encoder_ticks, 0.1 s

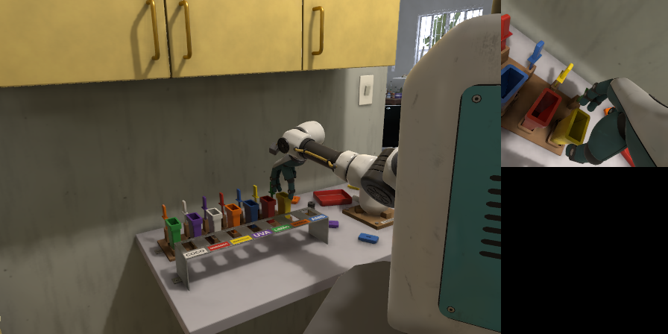R joints 31 46 62 32 -63 12, 512 -640 111, 0 0 -100, 86 -51 0, 61, tips 15 8 125, 24 85 126, 6 84 125, -10 40 66, -21 39 59. Torso joints 386. Base. Camera 31 338 517, 50 -82 -28, -86 -52 -3
2404,2569,2758,2408,1329,2182,61,15,8,125,24,85,126,6,84,125,-10,40,66,-21,39,59,386,0,0,2048

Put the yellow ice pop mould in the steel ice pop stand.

2402,2562,2740,2406,1346,2175,54,15,11,125,24,80,126,6,79,125,-10,41,66,-21,39,59,386,0,0,2048
